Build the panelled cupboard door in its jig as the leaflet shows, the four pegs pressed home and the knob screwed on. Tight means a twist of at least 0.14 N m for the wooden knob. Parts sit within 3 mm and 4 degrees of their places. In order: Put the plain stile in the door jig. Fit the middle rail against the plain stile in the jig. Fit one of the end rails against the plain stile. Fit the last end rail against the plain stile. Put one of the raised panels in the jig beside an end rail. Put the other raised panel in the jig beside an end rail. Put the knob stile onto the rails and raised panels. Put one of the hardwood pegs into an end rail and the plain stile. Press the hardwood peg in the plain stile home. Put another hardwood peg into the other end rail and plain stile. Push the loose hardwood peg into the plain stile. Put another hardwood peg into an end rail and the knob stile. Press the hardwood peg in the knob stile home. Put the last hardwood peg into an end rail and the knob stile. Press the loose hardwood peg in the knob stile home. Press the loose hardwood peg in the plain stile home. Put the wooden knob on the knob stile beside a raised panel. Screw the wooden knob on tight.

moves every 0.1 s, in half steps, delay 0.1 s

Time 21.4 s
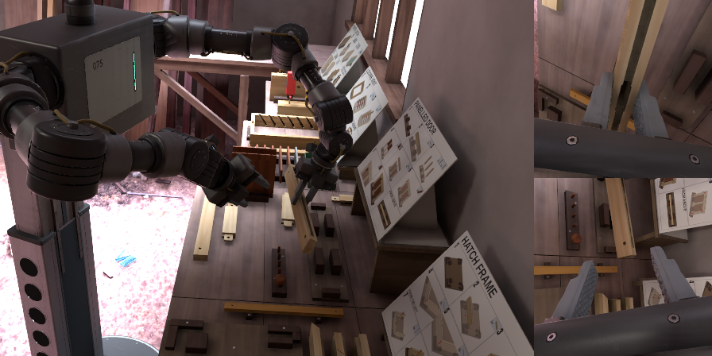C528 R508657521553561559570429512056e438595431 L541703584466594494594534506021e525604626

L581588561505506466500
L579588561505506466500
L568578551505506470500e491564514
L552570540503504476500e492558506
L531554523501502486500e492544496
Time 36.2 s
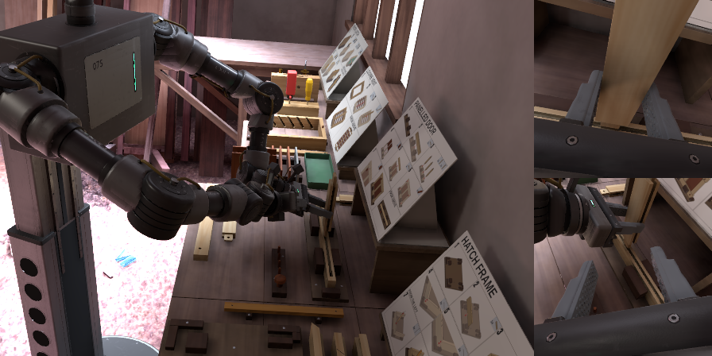C528 R534691568548546574587463466056e464636470 L566717602594533500500500400041e510651651

L502514498e486520503
L500512500e486518505
L500506500
R500500500
L500500500500500498500
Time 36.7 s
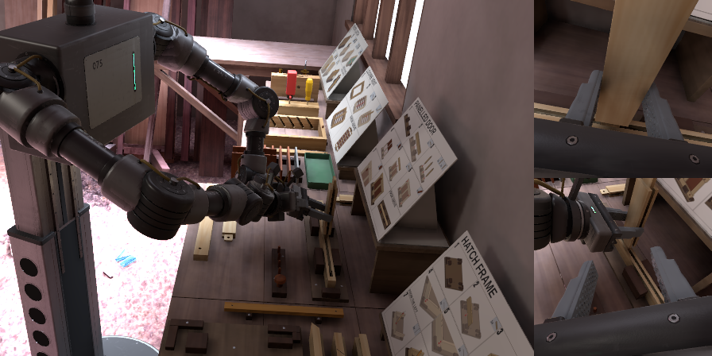C528 R534691568548546574587463466056e464636470 L566719602594533500500500400041e507656652

hold
hold
hold
L502504500
L502510500
L500520500
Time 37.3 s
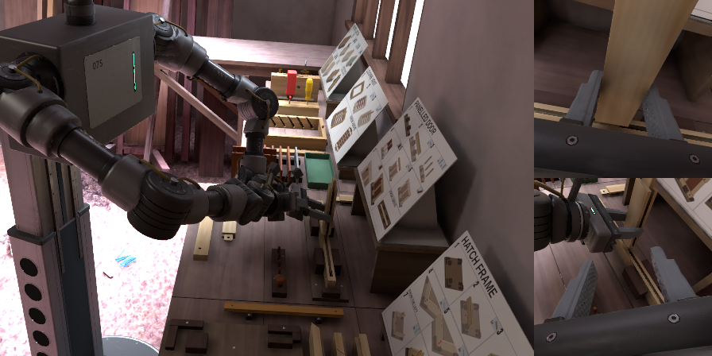C528 R534691568548546574587463466056e464636470 L566720602595533500500500400041e507656651

L500524500
L502524500
L502516500
hold
hold
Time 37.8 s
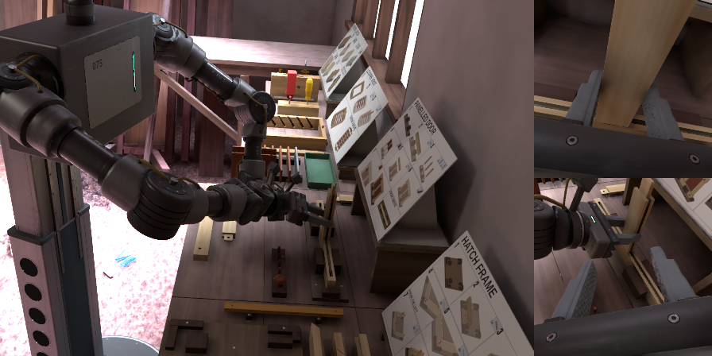C528 R534691568549546574587463466056e464636470 L566724602595532500500500400041e505659651

hold
L502506498500500502513
hold
hold
L498500500
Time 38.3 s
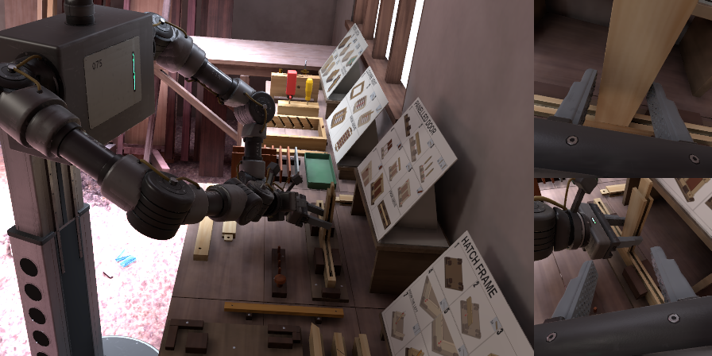C528 R534691568548546574587463466056e464636470 L566725602595533500500500400054e505659650

hold
L486496501
L474492503498500500500e496506502
L456488510494500502500e487514515
L447486526488498506500e473518537
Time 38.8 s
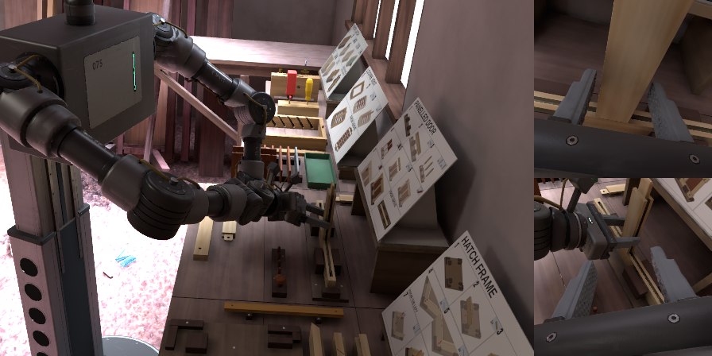C528 R534691568548546574587463466056e464636470 L564724602594533500500499400054e505660650

L454492562473492513500e464502588
L472500597457486520500e463468632
L493506624447482526500
L509508630443482528500
L523508631443478530500
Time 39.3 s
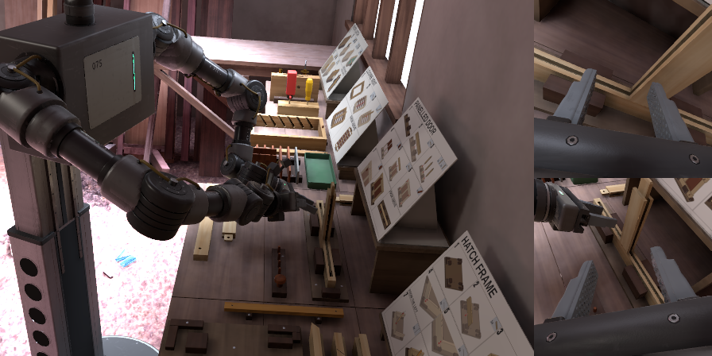C528 R534691568548546574587463466056e464636470 L555723619589545497510474404054e497655674

L531508631445476532500
L537508627449474534500
L543508630451470536500
L549510626453468536500e491442534
L557510622457468534500
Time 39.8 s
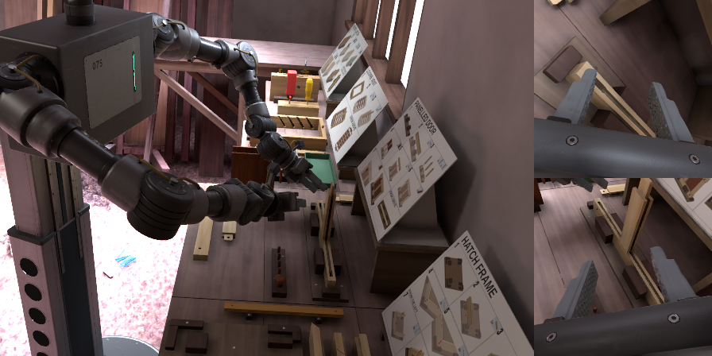C528 R534691568549546574587463466056e464636470 L564725651576564490540442429054e488635699

L565508617459468534500
L567506609463468534500
L568506599469470531500
L566506585475472527500
L559506570481476521500
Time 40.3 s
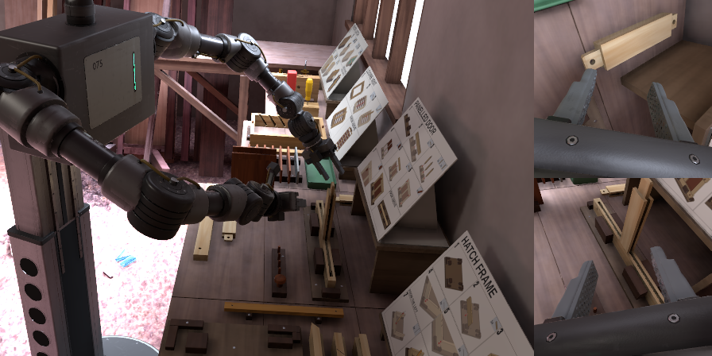C528 R534691568549546574587463466056e464636469 L580727679559579484572440465054e492631698

L550502554485482517500
L533500535490488510500
L517498515
hold
hold
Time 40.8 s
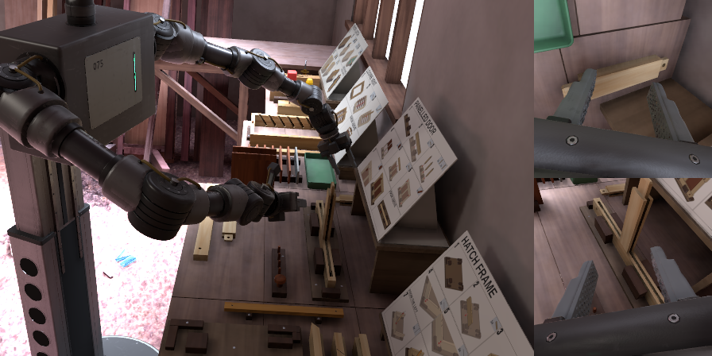C528 R534691568548546574587463466056e464636470 L591728691551584482583447483054e503638681

hold
L484502491512512502500
L461504476526528501500
L430502457542548502500
L406502444554564504500
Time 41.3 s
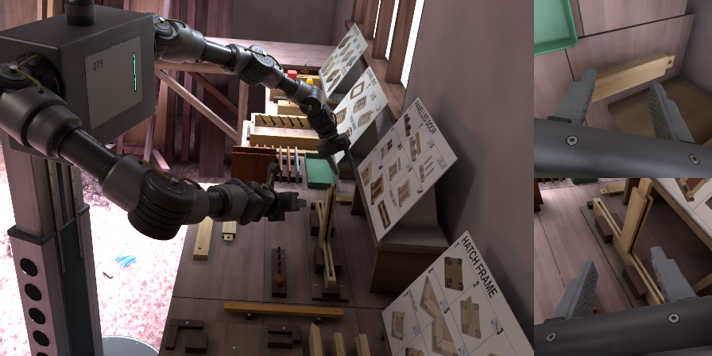C528 R534691568548546574587463466056e464636470 L588729689549586485581449471054e501635686

L391502432560574510500
L387506427563580513500
L389506424561584518500
L387508427559586522500
L387506427555586526500
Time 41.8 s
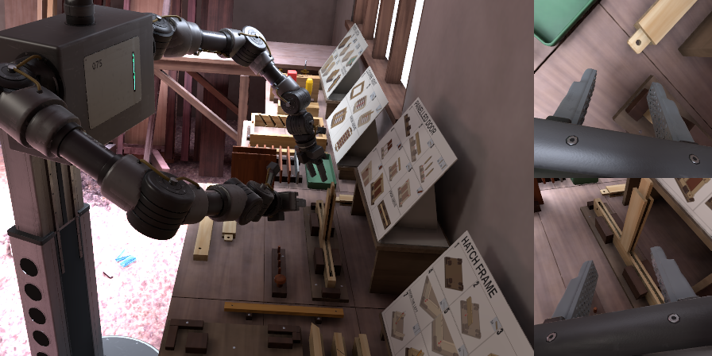C528 R534691568548546574587463466056e464636470 L562730674539592503545484412054e495624697

L387506427551584530500
L385504425549586534500
L385506425548586538500
L387506425544586542500e568518401
L387506427542586546500e571524379
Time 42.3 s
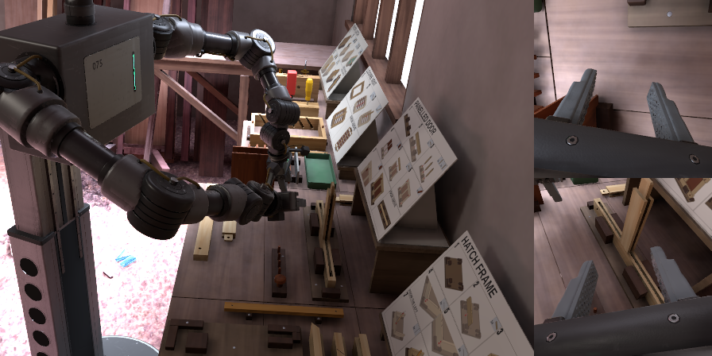C528 R534691568548546574587463466056e464636470 L533731656525594522471529409054e504625687

L385504425538586550500e576514351
L383504425536584555500e569516327
L385500427534582557500e556512314
L391500430530578557500e536512312
L410500444522562549500e518508341
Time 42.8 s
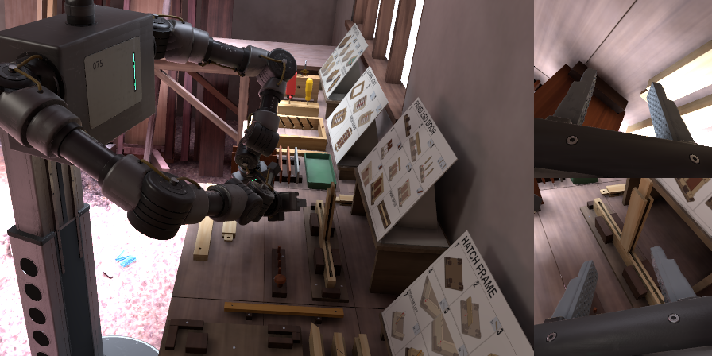C528 R534691568548546574587463466056e464636470 L505732639509591540409524465054e520629651

L434500459516544537500e504512390
L461500480509524522500
hold
hold
hold
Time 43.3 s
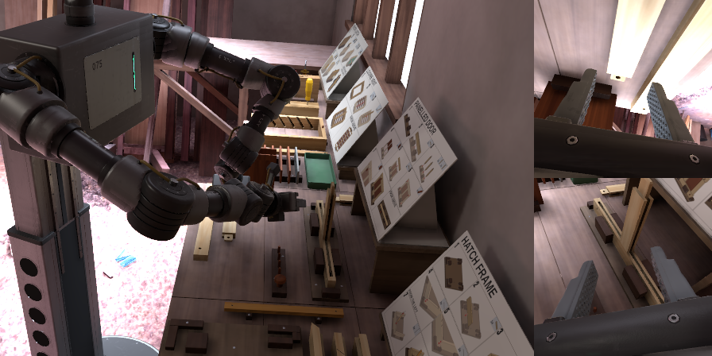C528 R534691568548546574587463466056e464636470 L491732630501587550400500501054e521631628

hold
hold
L500500498
L500500498
hold
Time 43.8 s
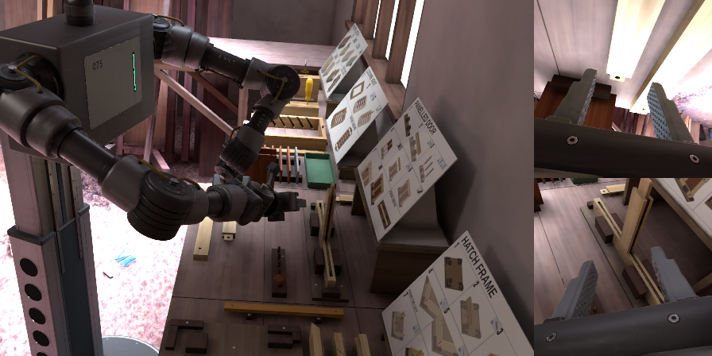C528 R534691568548546574587463466056e464636470 L491732630500587550400500500054e521631628

hold
hold
L500516502
L498532508
L499554514
L499566518500498500500
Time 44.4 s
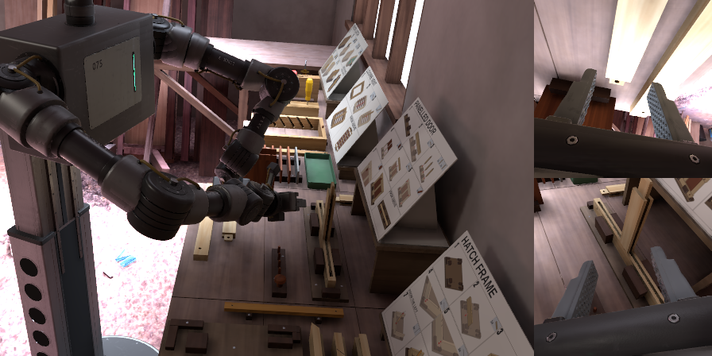C528 R534691568548546574587463466056e464636469 L491735630500587550400500500054e520634628

L501568516
L501556514
L500538510
L498524506500500500500
L500512502
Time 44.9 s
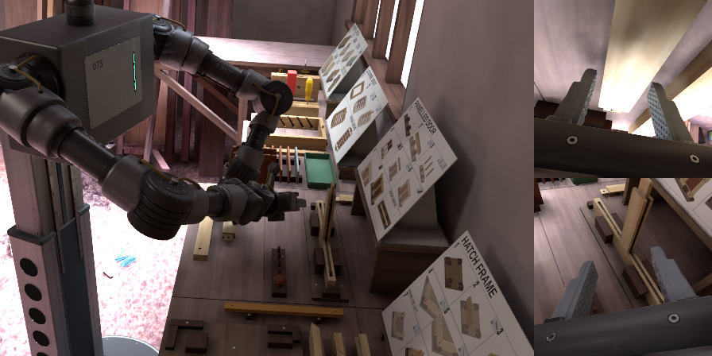C528 R534691568548546574587463466056e464636469 L491749634500587550400500499054e517643630

hold
L500500500
L498498500500500500460
L498498500500500500460
L500500500500500500460
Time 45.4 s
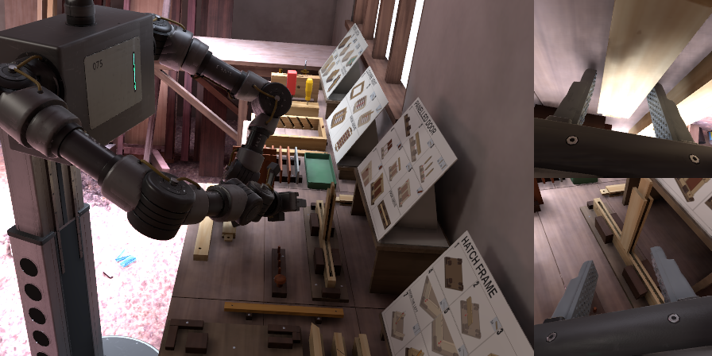C528 R534691568548546574587463466056e464636470 L491751635499587550400500499050e516645630

L500500500500500500490
L500500500500500500490
L500500500500500500490
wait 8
L500492502
L500480502
L500456500
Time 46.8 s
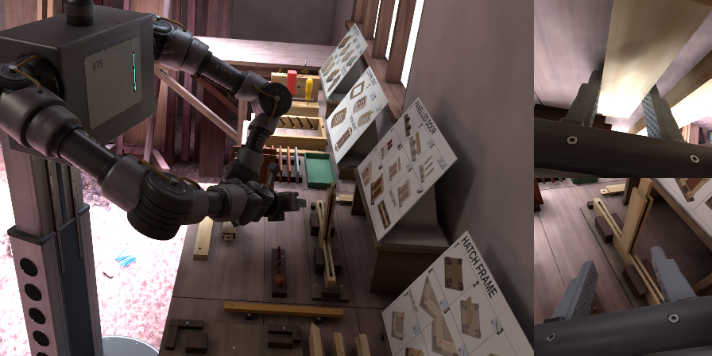C528 R534691568548546574587463466056e464636470 L491750635499587550400500499041e516644630

L504436500500498496500
L526426505495490482500
L553430512491478464500e521436529
L585444517484464443500
L611454521475452427500
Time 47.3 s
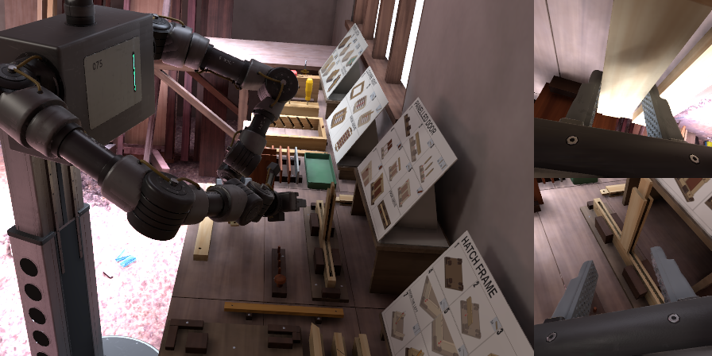C528 R534691568548546574587463466056e464636470 L495736636506588547401511492041e521633635

L623462523467448421500
L627462525459448420500
L627462521449448422500e481478611
L621462519443454428500e452496654
L599466518450464444500e435504661
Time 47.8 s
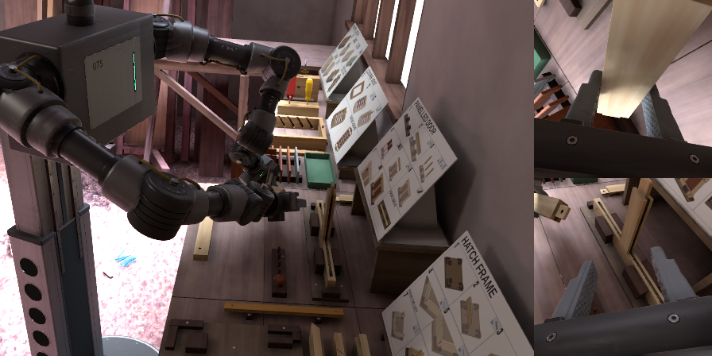C528 R534691568548546574587463466056e464636470 L525726640545584531438554443041e521624653

L575472519460474460500e434498639
L559476512467482467500e440488609
L554478508469484469500
L554476508469484471500
L556476506465486473500e489476522
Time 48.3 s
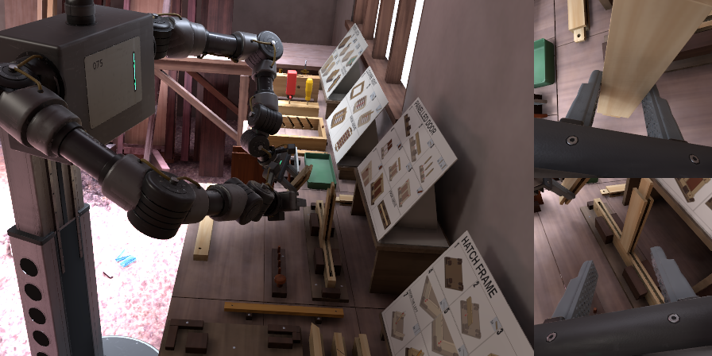C528 R534691568548546574587463466056e464636470 L544719644568571517475545414041e507622683

L558478508461486474500e483492525
L558478510461486474500e477516525
L559480512461488474500e475528523
L560486510459488474500e473540519
L554494508461490476500e476548511
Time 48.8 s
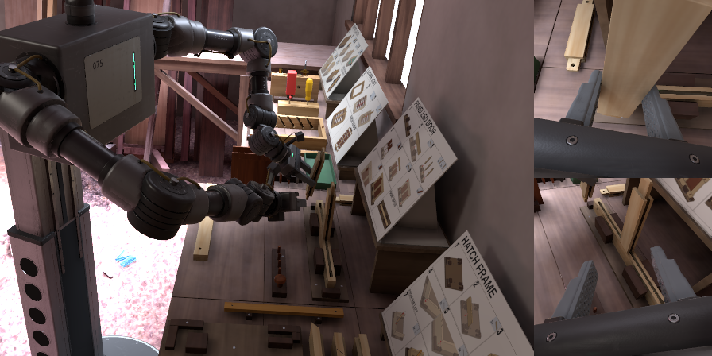C528 R534691568548546574587463466056e464636470 L556715645579561507493521403041e503622689

L534506505475494483500e484540503
L514514503e492530498
hold
L500504498
hold
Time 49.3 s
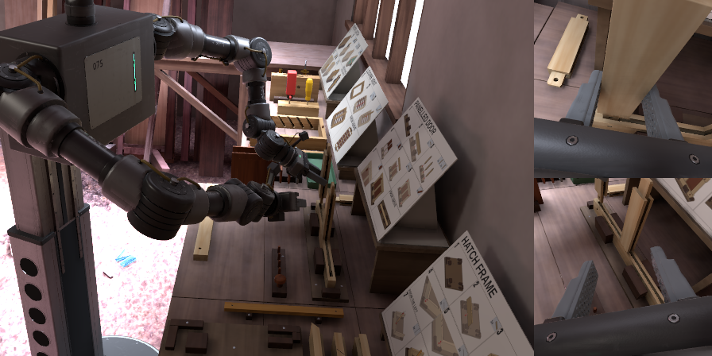C528 R534691568548546574587463466056e464636470 L565715647586550500500500400041e499630691

hold
hold
L500504500
L498508500e494510502
L498512500e490518502
L498516502e492518500
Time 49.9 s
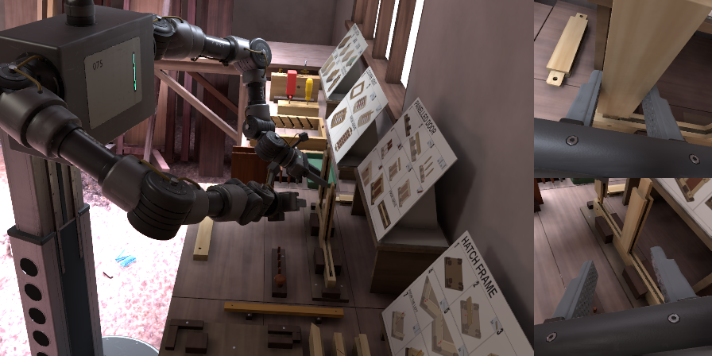C528 R534691568548546574587463466056e464636469 L565716647586550500500500400041e499630690

L500514502e496512498
L500512500e494512500
hold
hold
hold
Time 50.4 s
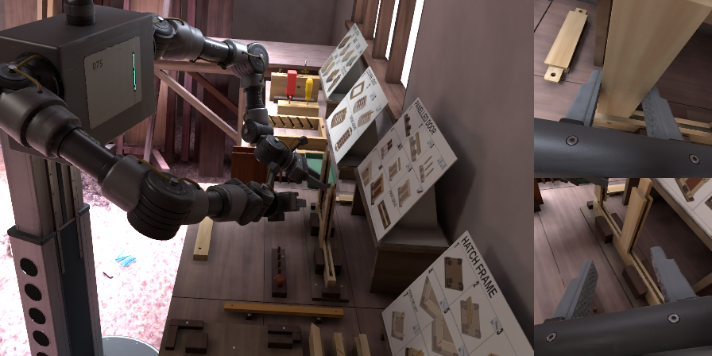C528 R534691568549546574587463466056e464636470 L565719647586550500500500400041e497634690

L498504502
L498510502
L500520500
L500524500
L500522500
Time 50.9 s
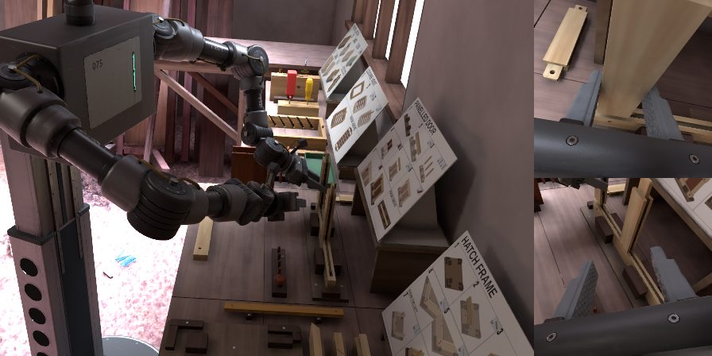C528 R534691568548546574587463466056e464636470 L565722647587550500500500400041e498636690

L500516500
hold
hold
hold
hold
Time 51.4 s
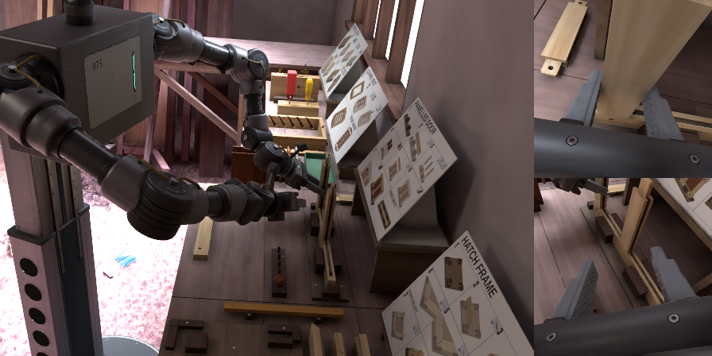C528 R534691568548546574587463466056e464636470 L565725647587550500500500400041e498638688

L500502502500500502513
hold
L500500500500500500500
hold
R500500496 L496498498
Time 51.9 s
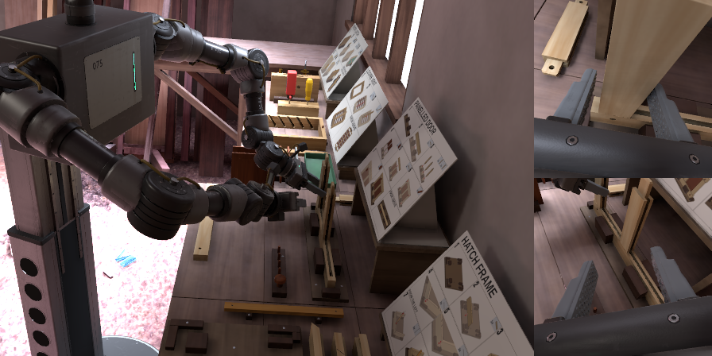C528 R534691568548546574587463466056e464636470 L565725647586551500500500400054e498638688

R499500480 L488494498
R500500458 L476486501
R501498426 L458474502498498500500e477496527
R500498400 L442460502492494502500e469492537
R499498382 L426444507474484505500e462478548
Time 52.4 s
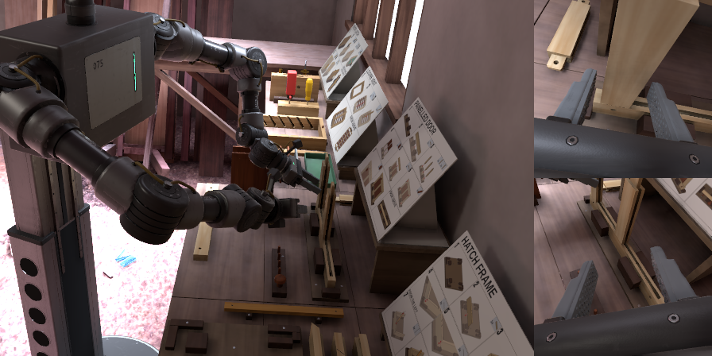C528 R534691558549546574587463466056e462635464 L560721647586551500501499400054e496637690

R499500378 L418428513456474506500
R501500380 L423410521440462508500
R499500388 L433400527432454511500
R501498418 L461402524434456511500
R502500448 L481414521440458508500
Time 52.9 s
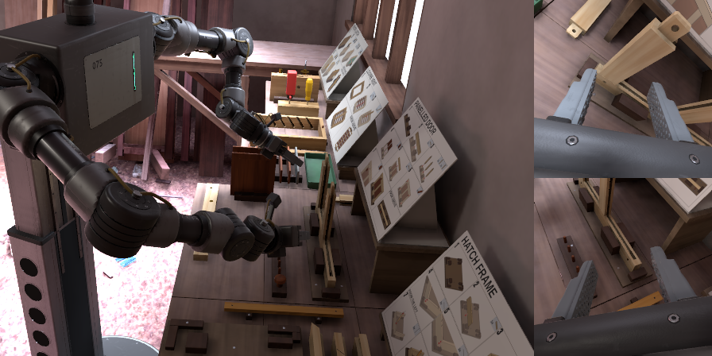C528 R534691529549546574587463466056e452631448 L542701652582558500530459414054e484626705

R501502470 L493424518448462508500
R501502480 L501430518452464508500
L509438520456466510500
L515442519456466510500
L519446521458464510500
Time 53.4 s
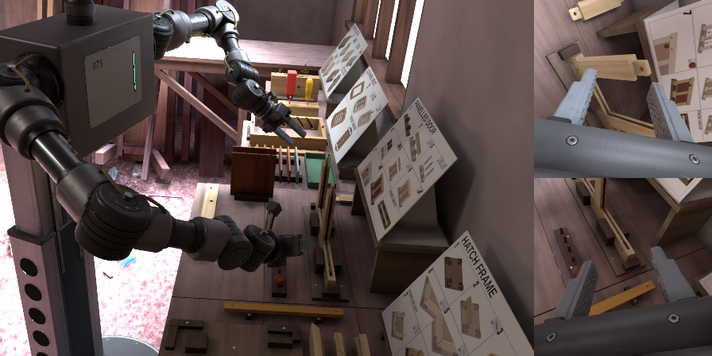C528 R534691523548546574587463466056e449630445 L541683656577564500555433451054e471609716

L533446525450456510500
L551444528442444512500
L567456533433434515500
L579474533431428517500
L587508532431426517500
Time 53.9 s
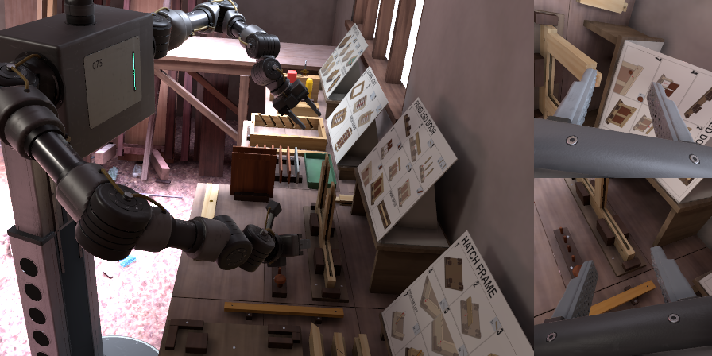C528 R534691523549546574587463466056e449630445 L553671663571571500570430515054e472605716

L589538530433426515500
L583572529438428513500
L573596527446434512500e557522466
L559614524454442510500e556530458
L549622522462448510500e552538458
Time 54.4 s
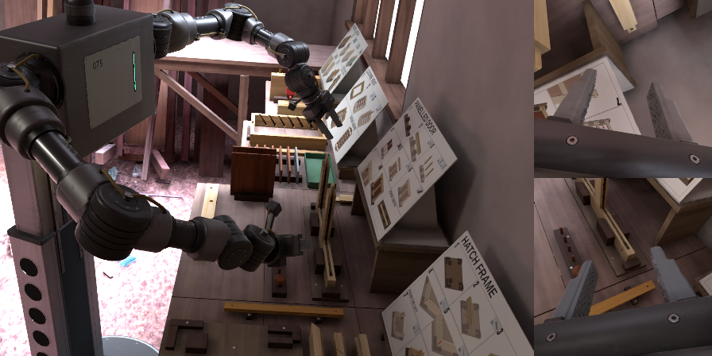C528 R534691523549546574587463466056e449630445 L573685670560580500547465581054e484608709

L537630519466454509500e550550454
L531632515470458507500e544560452
L523634515476464505500e542566448
L519636513478466505500
L512616511482472503500
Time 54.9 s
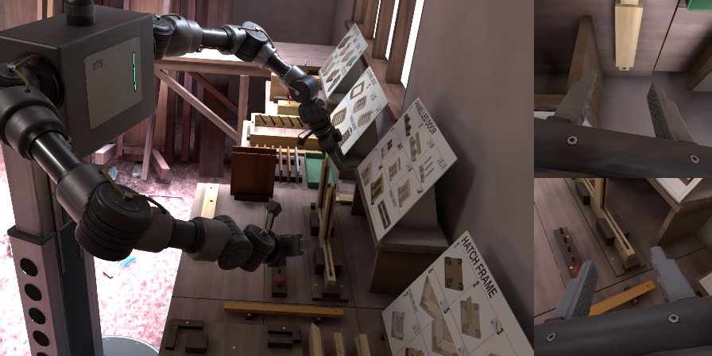C528 R534691523549546574587463466056e449630445 L582717674554584499514492599054e496621697

L506588508488480502500
L502552506494488500500
L500522502
L498504500
hold
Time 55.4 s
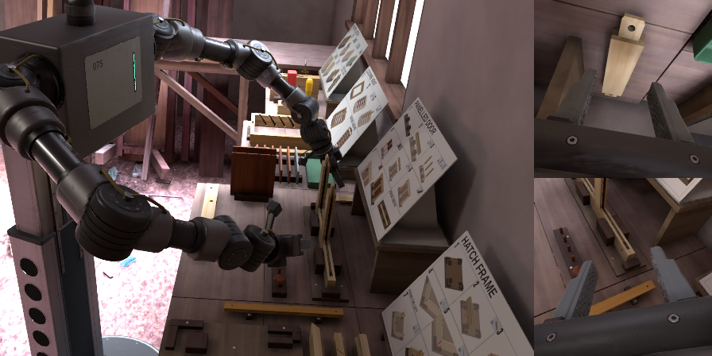C528 R534691523549546574587463466056e449630445 L584732675553585499501500600054e500633688

hold
L504516500
L510532500500500502500
L516554497
L522566499
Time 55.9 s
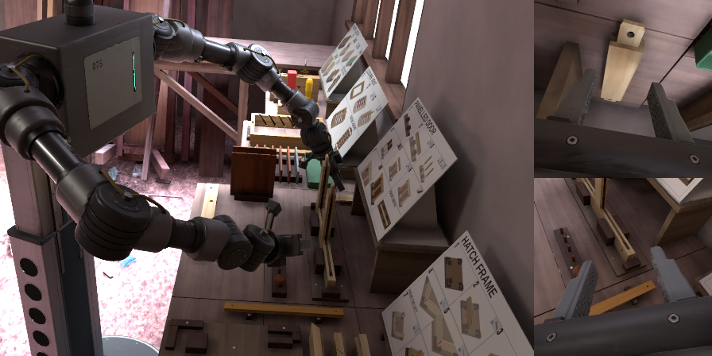C528 R534691523549546574587463466056e449630445 L585736675553585499501500600054e501635686

L518568499
L516556499
L510538500
L506524498
L502510500
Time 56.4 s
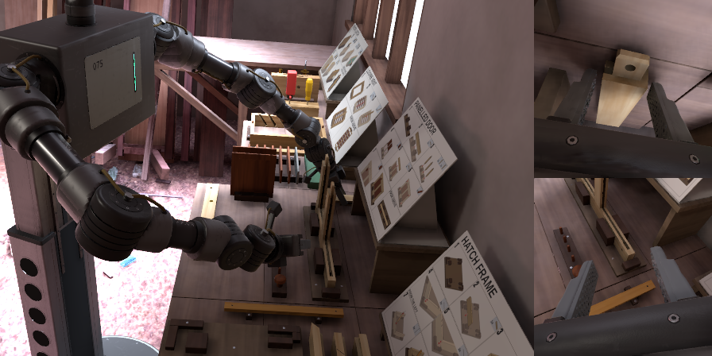C528 R534691523548546574587463466056e449630445 L589750675552585499501500600054e504649669

L500504500
hold
L500500500500500500460
L500500500500500500460
L500498500500500500460
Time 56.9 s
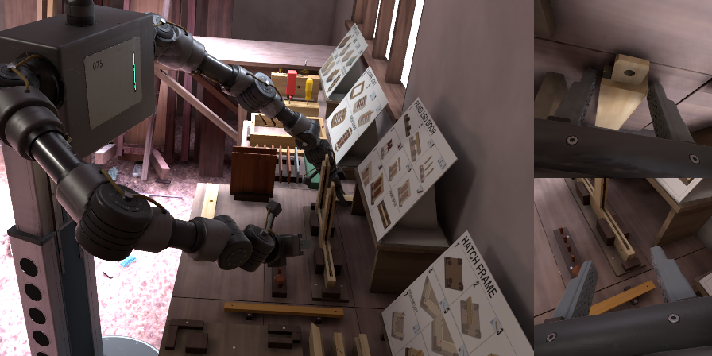C528 R534691523548546574587463466056e449630445 L589751675552585499501500600052e504652666

L500498498500500500460
L500498500500500500490
L500500500500500500490
L500500500500500500490
hold
hold
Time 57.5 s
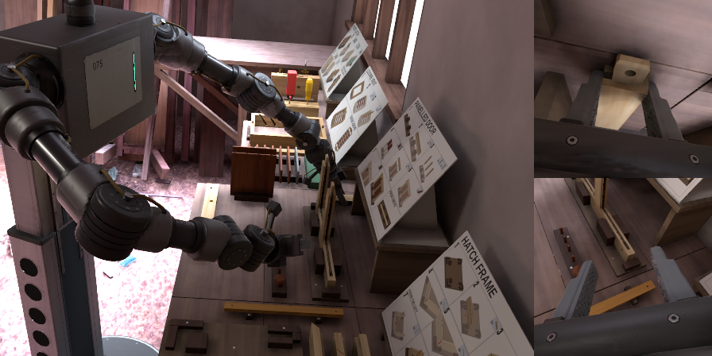C528 R534691523548546574587463466056e449630445 L590751675552585499501500600041e504652666

hold
hold
L500490500
L500478500
L500452502
L500430502e497430568
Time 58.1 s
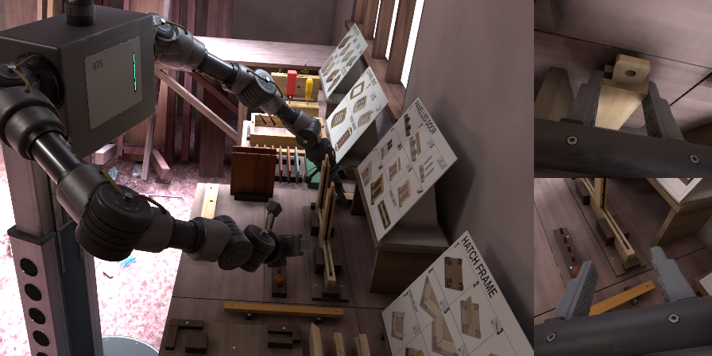C528 R534691523548546574587463466056e449630445 L589748675552585500501500600041e505650668

L504402508498494496500e497416576
L506388512496488494500
L509376520492482492500
L513366523492478490500
L509364526494478488500
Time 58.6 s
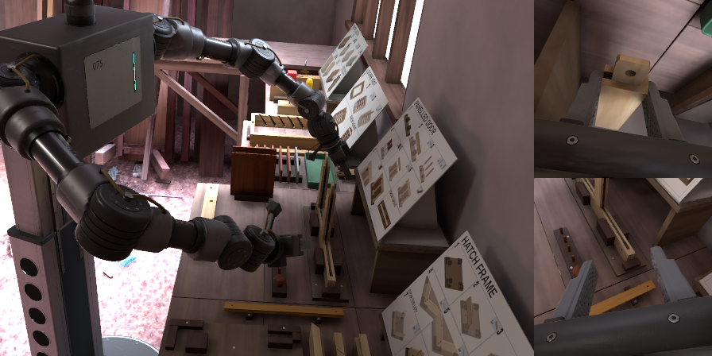C528 R534691523548546574587463466056e449630445 L591722678556583502492503600041e502631686

L501364522498482488500
L491366516506490488500e462434554
L480364507513498485500e458436552
L466370493525510485500
L453378480535524487500
